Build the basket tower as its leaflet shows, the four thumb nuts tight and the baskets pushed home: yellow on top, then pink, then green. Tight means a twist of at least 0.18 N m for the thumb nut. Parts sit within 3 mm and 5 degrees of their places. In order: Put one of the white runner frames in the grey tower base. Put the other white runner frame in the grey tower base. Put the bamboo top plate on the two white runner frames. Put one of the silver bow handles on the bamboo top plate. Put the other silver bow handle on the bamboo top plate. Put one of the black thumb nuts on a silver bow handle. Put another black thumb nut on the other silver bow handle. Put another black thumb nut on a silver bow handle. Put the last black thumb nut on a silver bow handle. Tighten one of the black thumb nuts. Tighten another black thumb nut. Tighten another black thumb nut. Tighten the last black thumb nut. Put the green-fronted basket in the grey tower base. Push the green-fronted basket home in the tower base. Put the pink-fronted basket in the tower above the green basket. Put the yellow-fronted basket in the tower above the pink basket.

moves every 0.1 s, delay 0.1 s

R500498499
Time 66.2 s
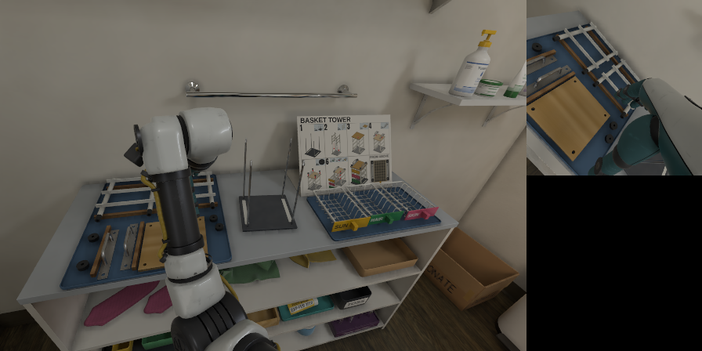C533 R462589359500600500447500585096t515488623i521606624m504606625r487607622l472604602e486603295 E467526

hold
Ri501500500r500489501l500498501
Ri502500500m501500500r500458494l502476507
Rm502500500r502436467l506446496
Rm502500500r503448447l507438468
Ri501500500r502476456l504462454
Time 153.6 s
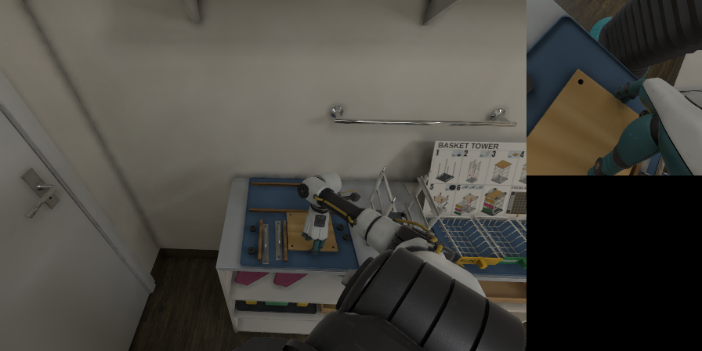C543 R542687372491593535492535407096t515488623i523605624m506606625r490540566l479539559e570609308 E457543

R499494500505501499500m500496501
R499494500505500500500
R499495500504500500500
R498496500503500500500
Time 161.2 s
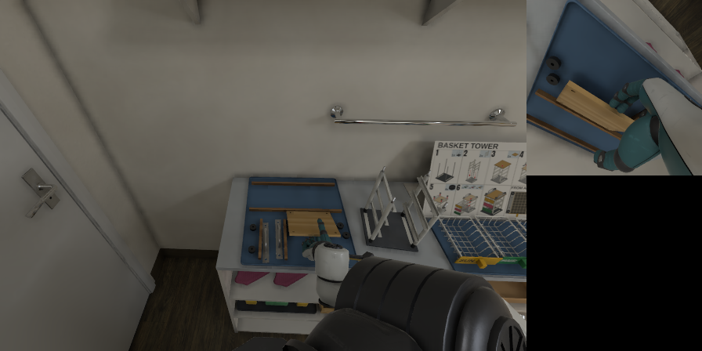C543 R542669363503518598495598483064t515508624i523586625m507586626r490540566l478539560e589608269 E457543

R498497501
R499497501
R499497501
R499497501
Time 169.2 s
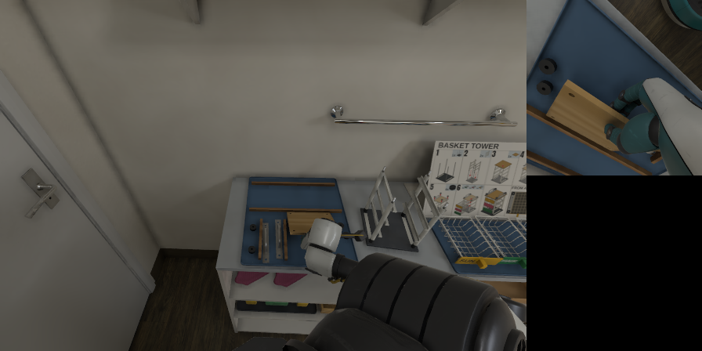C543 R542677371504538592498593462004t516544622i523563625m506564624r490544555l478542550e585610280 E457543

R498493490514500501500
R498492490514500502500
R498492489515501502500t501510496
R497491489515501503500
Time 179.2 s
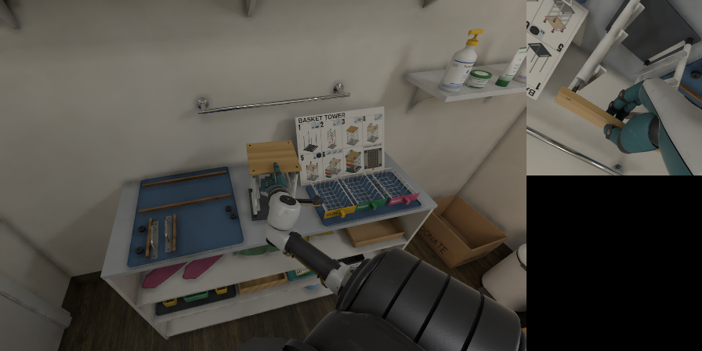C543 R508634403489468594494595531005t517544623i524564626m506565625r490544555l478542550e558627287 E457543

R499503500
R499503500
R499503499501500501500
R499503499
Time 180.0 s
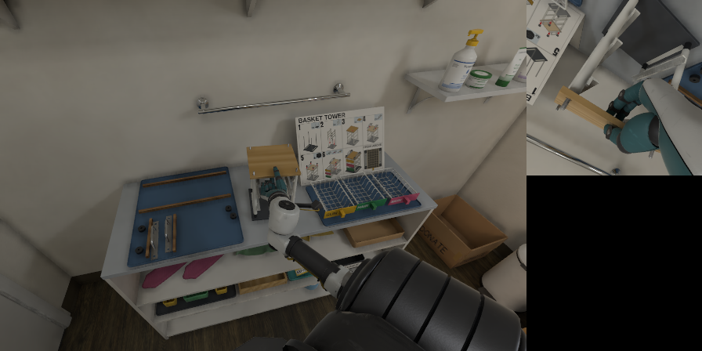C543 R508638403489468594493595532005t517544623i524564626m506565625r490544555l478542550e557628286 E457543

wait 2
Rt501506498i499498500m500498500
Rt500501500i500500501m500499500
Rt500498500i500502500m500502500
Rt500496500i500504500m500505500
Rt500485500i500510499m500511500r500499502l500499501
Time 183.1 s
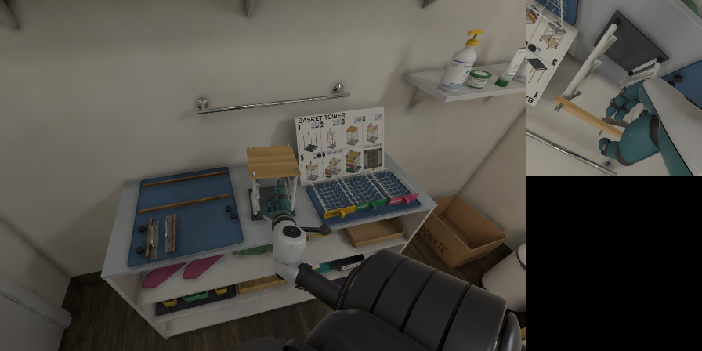C543 R510639384489468594493595532032t515524624i524570625m507571625r490540566l479539560e565627272 E457543

R488494497493503512500t500502500i500499500m500499500r500500501l501500500
R483493496489504517500t500506498i500496499m500497499r500500499l500500499
R477493496486504521500t500499500i500501500m500500501r500500501l501500500
R472496496484504524500t500497501
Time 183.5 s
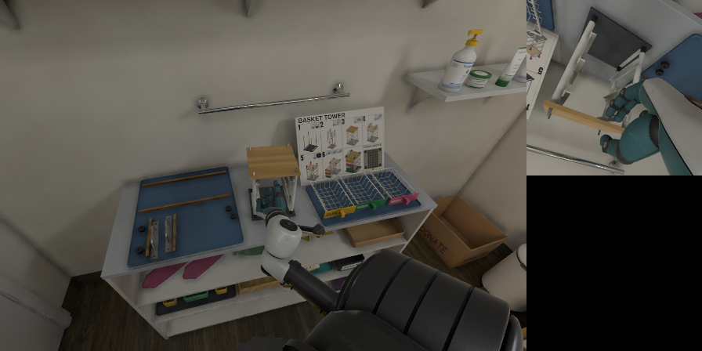C543 R505637383499478597476595521023t515529623i524567625m507568624r490540565l479539559e559630272 E457543

R467500497482503524500l500500501
R463504499481502523500i500500501
R459506500480500523500
R455508500479499523500
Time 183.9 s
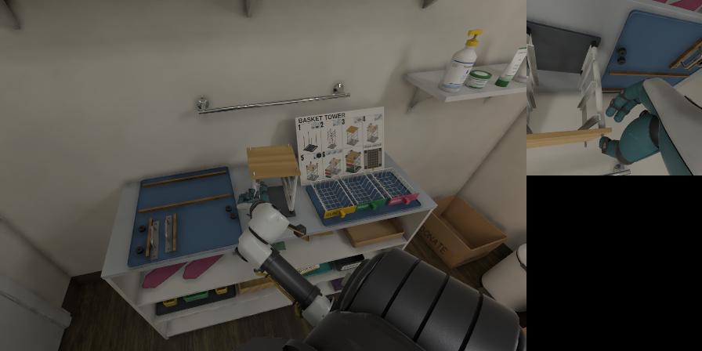C543 R492640382506504600446584500028t515525625i524569625m507569625r490540566l478539560e546634274 E457543

R452507501478499522500
R450507501478498520500
R449506501477498520500
R448505501477498519500
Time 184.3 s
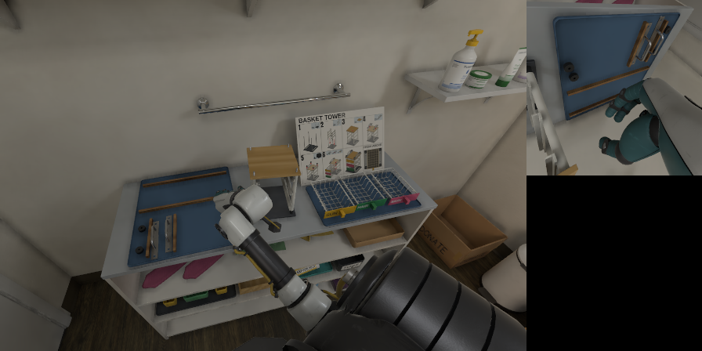C543 R472644382498535594424560477028t515525625i524568626m507569625r490540566l478539560e533635281 E457543

R448501501476499518500
R448499501475499517500
R450496501474499516500
R452493501474500515500
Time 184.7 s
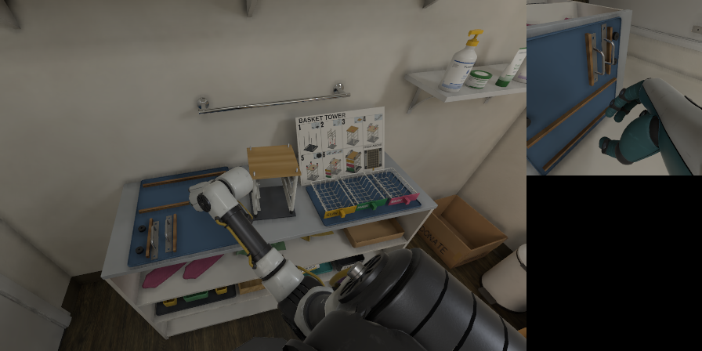C543 R451646382485562577413528460028t515525625i524568626m507569625r490540566l478539560e520632292 E457543

R455488501473501514500
R457485501472502514500
R460481501471502513500
R463478501470503511500
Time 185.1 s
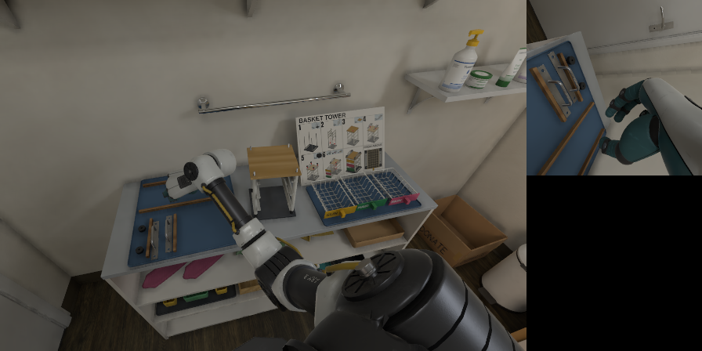C543 R432643382472582549410494458028t515525625i524568626m507569625r490540566l478539560e508623305 E457543

R467474502469503510500
R471472501470504509500
R476471501473504508500
R481474500477503506500
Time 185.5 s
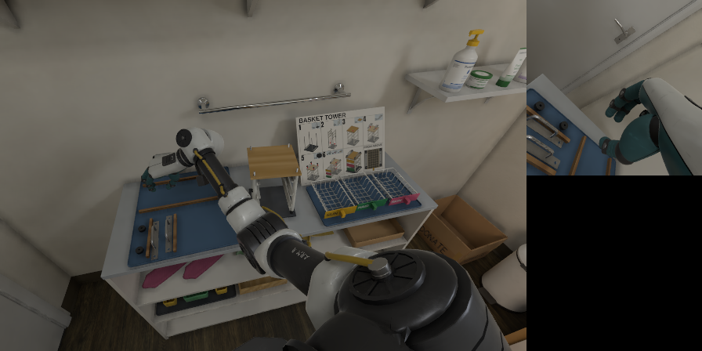C543 R418633381461591513411466471028t515525625i524568626m507569625r490540566l478539560e499611317 E457543

R487480500483502504500
R491486500489502503500
R496493499495501502500
hold
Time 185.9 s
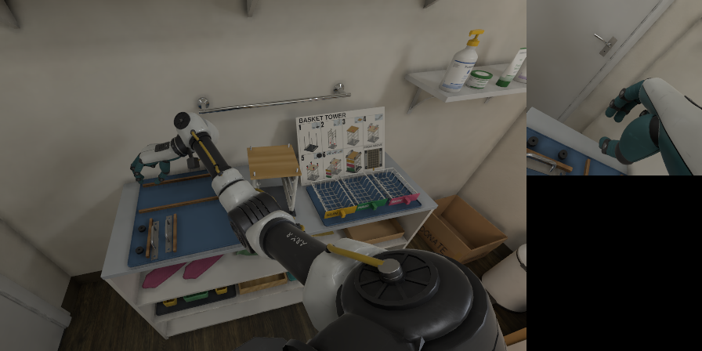C543 R413627381456590494412456482028t515525625i524568626m507569625r490540566l478539560e495601323 E457543

R500498498500500500500
hold
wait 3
R501498498
hold
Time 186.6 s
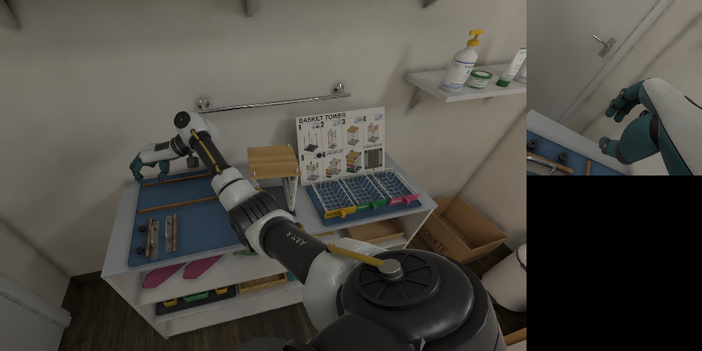C543 R413627381456589493412455483028t515525625i524568626m507569625r490540566l478539560e494601323 E457543

R501498498
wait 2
R500500498
R500504498e500505501
R500511498e500513501
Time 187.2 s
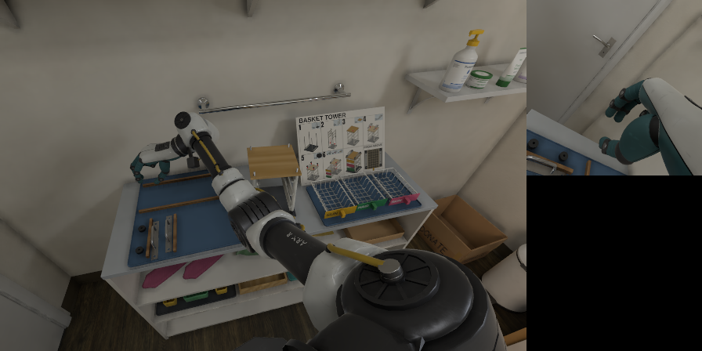C543 R413627381456589493412455483028t515525625i524568626m507569625r490540566l478539560e495601323 E457543

R500519498e500521501
R500523498e500524501
R500527498e500525501
R500525498e500524501
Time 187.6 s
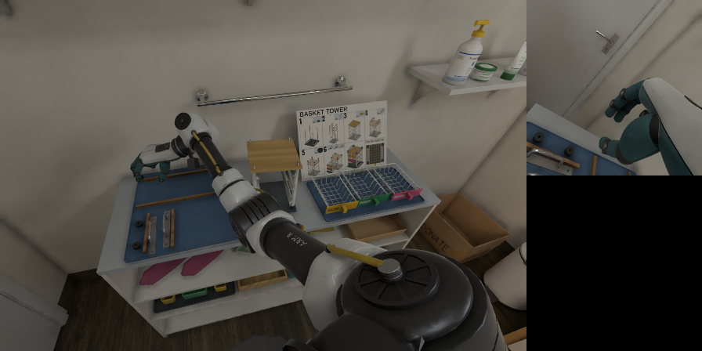C543 R413628381456589493412455483028t515525625i524568626m507569625r490540566l478539560e495600323 E457543

R500522498e500523501
R500517499e500522502
R500519499e500523502
R500520498e500524502
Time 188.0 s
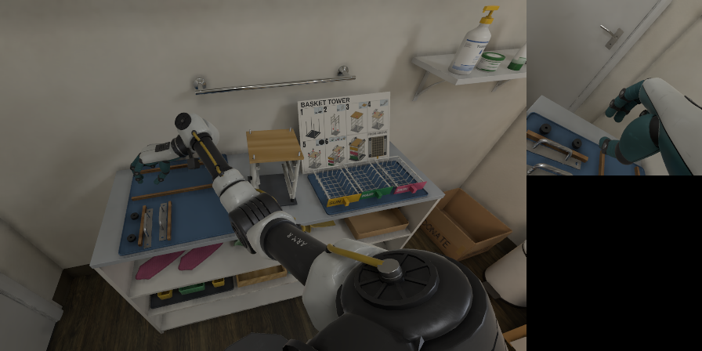C544 R414629380456589493412455483028t515525625i524568626m507569625r490540566l478539560e496601322 E457543

R500520498e500524501
R500519499e501524502
R500519499e500525502
R500520498e501526502
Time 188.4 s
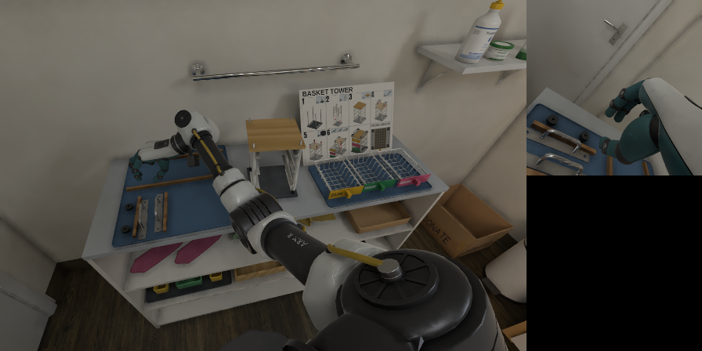C544 R415628378456589493412455483028t515525625i524568626m507569625r490540566l478539560e498602321 E457543

R500519498e501526502
R500517498e501525502
R500512499e501524503
R500506499e500517503
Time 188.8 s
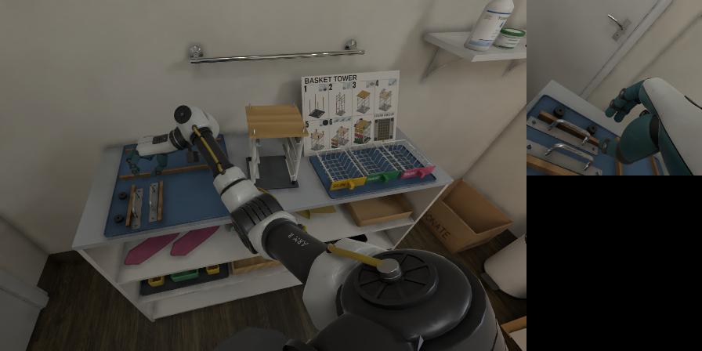C545 R417627376456589493412455483028t515525625i524568626m507569625r490540566l478539560e500604319 E457543

R500500498
hold
R501498498
hold
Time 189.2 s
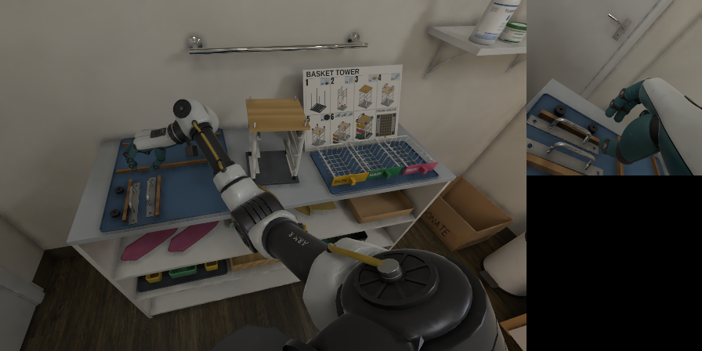C546 R418624375456589493412455482028t515525625i524568626m507569625r490540566l478539560e501605318 E457543

hold
R500503499
R500506499499500499500
R502512499499500498500
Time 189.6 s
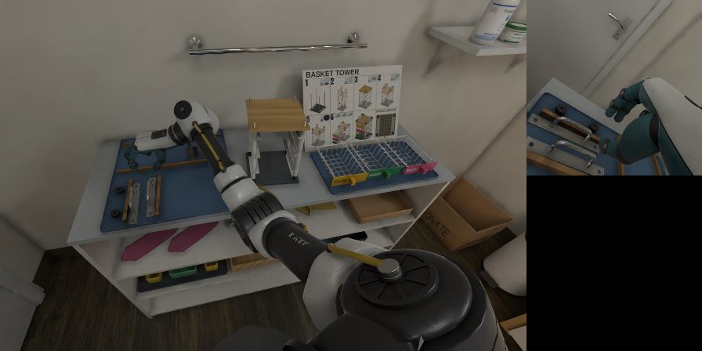C546 R418625375456589493412455483028t515525625i524568626m507569625r490540566l478539560e501605319 E457543

R502517499498501497500
R503520500498501497500
R503519500498500497500
R502514499499500498500
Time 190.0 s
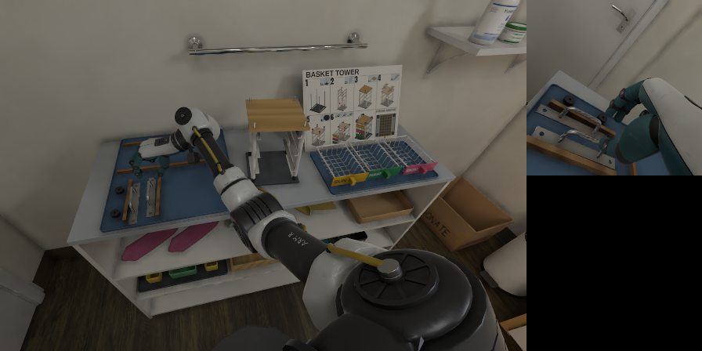C546 R420633376459591491410458485028t515525625i524568626m507569625r490540566l478539560e500605318 E457543

R501509499499500499500
hold
hold
hold
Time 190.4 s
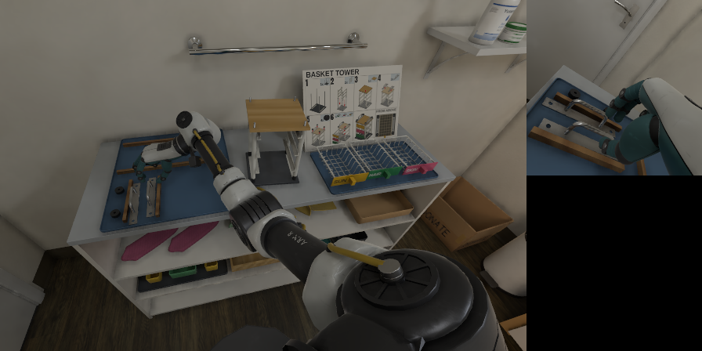C546 R420637376461591489410459485028t515525625i524568626m507569625r490540566l478539560e500604319 E457543

R499502498
R497506497
R495510496
R493513496
R493516496
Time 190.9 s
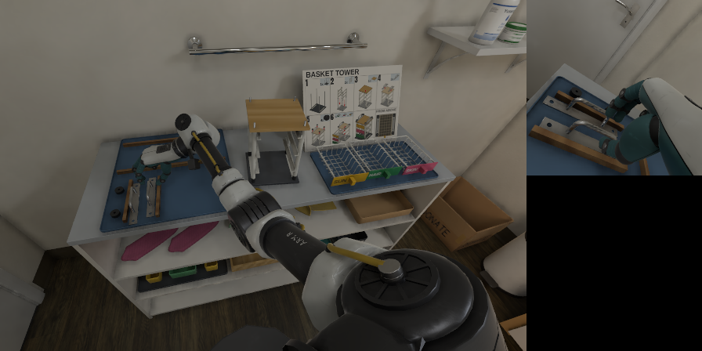C546 R419639375461591489410459485028t515525625i524568626m507569625r490540566l478539560e499604318 E457543

R493515497
R495512497
R496507497
hold
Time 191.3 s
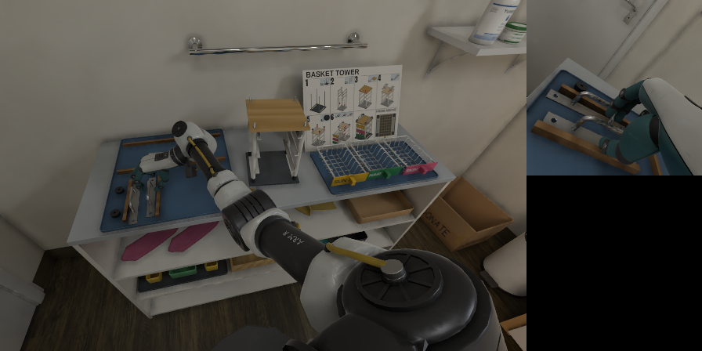C546 R416646375461591489410459485028t515525625i524568626m507569625r490540566l478539560e496603318 E457543

hold
hold
Rt500506500i500494500m500495500
hold
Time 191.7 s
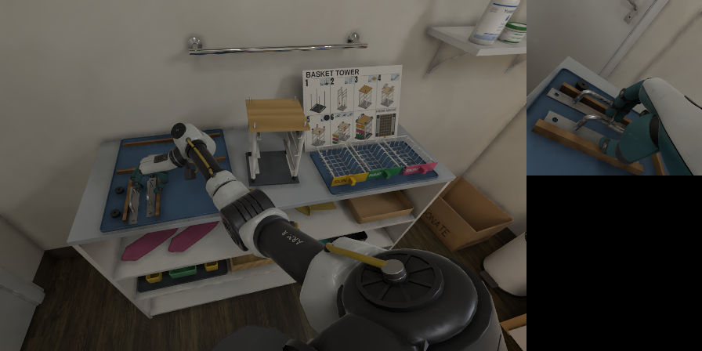C546 R416647374461591489410459485028t515525625i524568626m507569625r490540566l478539560e496603318 E457543

Rt500506500i500493500m500494500
Rt500505500i500493500m500494500
Rt500505500i500494500m500494500
Rt500505500i500493500m500494500
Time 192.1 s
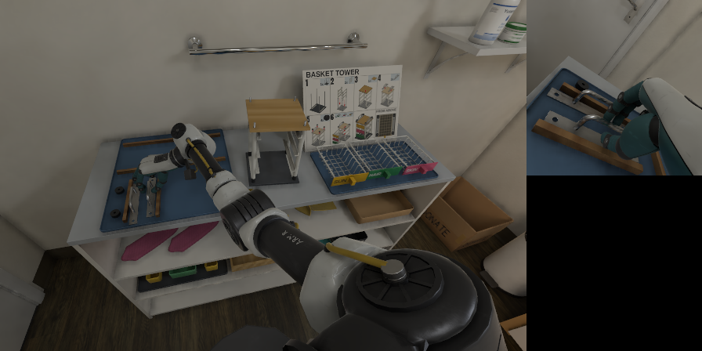C546 R416647375461591489410459485012t515533625i524559626m507561626r490540566l478539560e496603318 E457543

Rt500505500i500493500m500494500
Rt500505500m500494500
Rt499505500i500496499m500494500
Rt500503499i499495498m500499499
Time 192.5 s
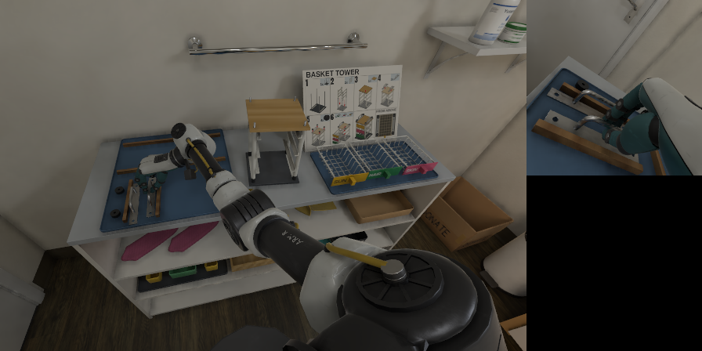C546 R416647375461591489410459485001t515537625i524553627m507554626r490540566l478539560e496603318 E457543

Rt501507497i499494498m499498498r500500498l501500499
Rt502511495i498493498m499497497r500500497l501500497
Rt502512496m499496498
Ri498493498r500500497l501500497
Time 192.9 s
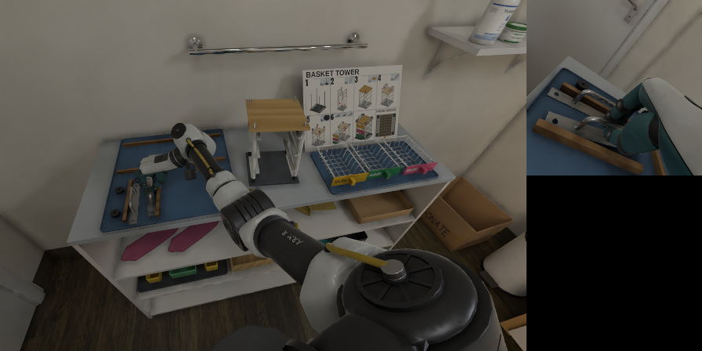C546 R416647374461591489410459485000t515541623i524551626m506552624r490540564l479539558e496603318 E457543

Rt501508497r500500497l501500497
Rt501509497i498492497
Rm500497499r500500497l500500498
Rl500500498
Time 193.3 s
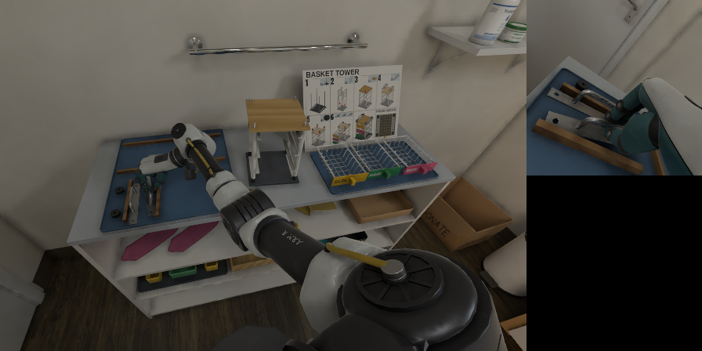C546 R416647374461591489410459485000t515541623i525550626m506551624r490540561l479539555e496603318 E457543

hold
Rt502509497r500501498l500501498
R500495497
R501490496
R502484494500500499500t502510497r500501498l500501499
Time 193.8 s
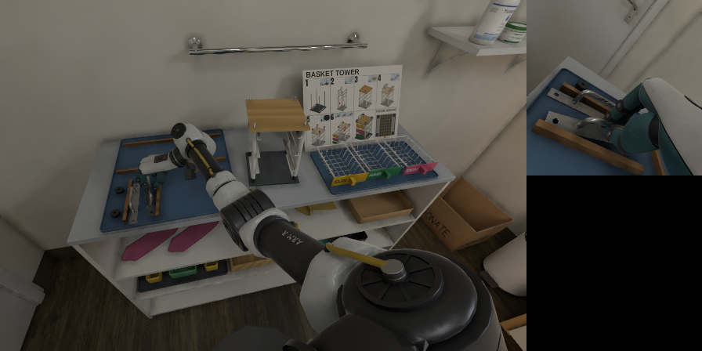C546 R416647374461591489410459485000t515541624i525550626m506550624r490540558l479540552e496603318 E457543

R505478494
R510473498501501497500
R516470505502501495500r499502499l500501499
R523470513502501492500
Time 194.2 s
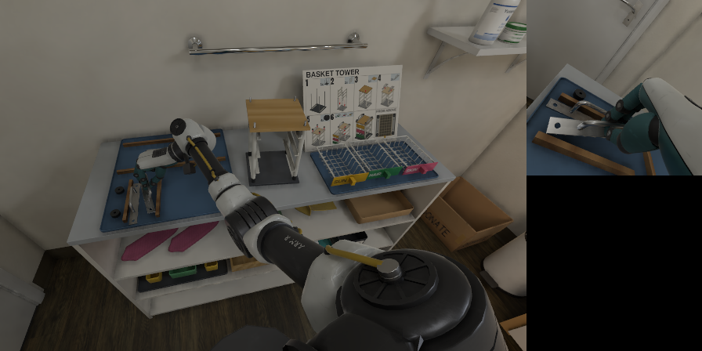C546 R418639373462592490409461485000t515542624i525549625m506550624r490541556l478541551e499606316 E457543

R529470520502501490500
R534470524502502488500
R535470523502504488500
R536468521501505488500
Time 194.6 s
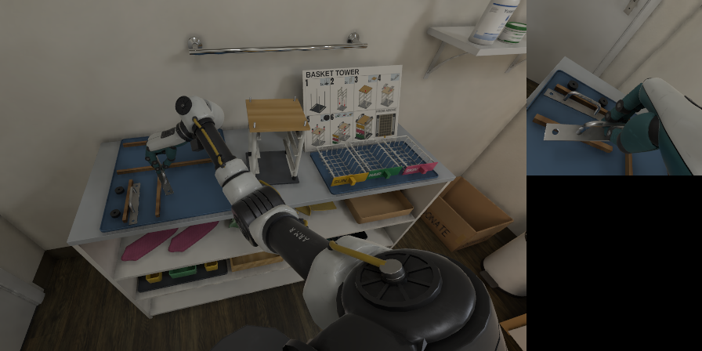C546 R429628381475596494404474486000t515542624i525549625m506550624r490543556l478542551e501602321 E457543

R536469518501505489500
R534468517501505492500
R534469516500505496500
R533469516500505499500
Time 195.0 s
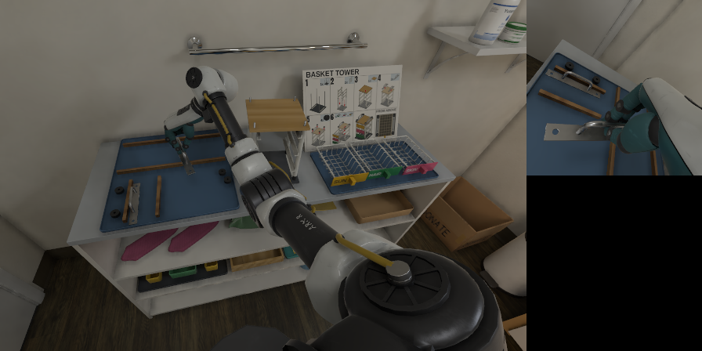C546 R445616390489599496401488493000t515542624i525549625m506550624r490543556l478542551e505595327 E457543

R535469517500504501500
R536468519501504501500
R538468519500504501500
R540468518500504500500
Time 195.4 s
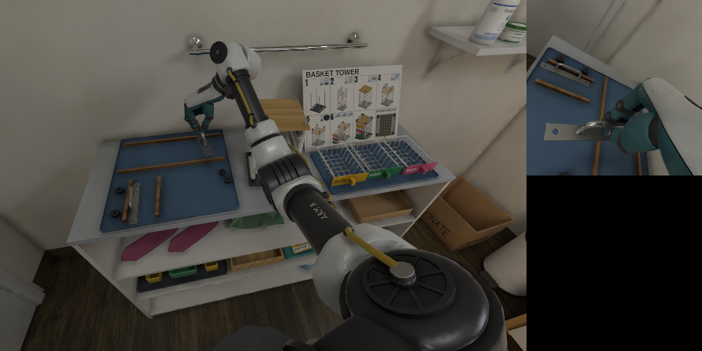C546 R459604397488599497401488500000t515542624i525549625m506550624r490543556l478542551e514590333 E457543

R541468516500504500500t503509497i497492497
R542468514500505499500
R543468513500505499500
R540472510500505499500
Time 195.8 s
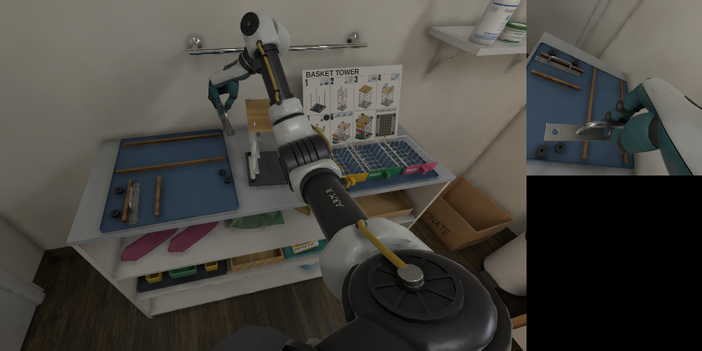C546 R476591405488599498401488506000t515542624i524549625m506550624r490543556l478542551e523581338 E457543

R538476508500505499500
R530485505t504510497m500497499
R522494503500502499500
R511501500
